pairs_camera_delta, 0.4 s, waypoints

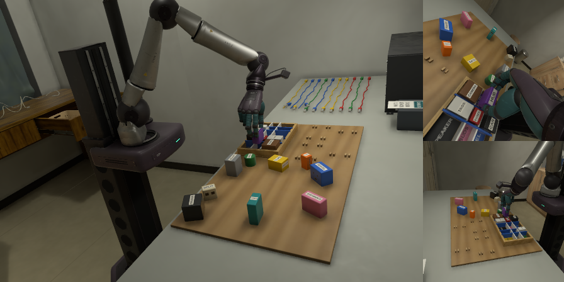R 159 -36 1090, 16 91 39, -43 42 -80, 43, tips 17 18 125, 20 76 126, 3 75 126, -10 40 66, -21 39 60. Base. Camera 1300, -17 -90 -40

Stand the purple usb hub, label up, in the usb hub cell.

position x=-1 y=+1 z=-2 grip=-15 thumb thumb_x=+0 thumb_y=+11 thumb_z=-1 index index_x=+0 index_y=-4 index_z=-1 middle middle_x=+0 middle_y=-6 middle_z=-1 ring ring_x=+0 ring_y=+0 ring_z=-1 little little_x=+0 little_y=+0 little_z=+0
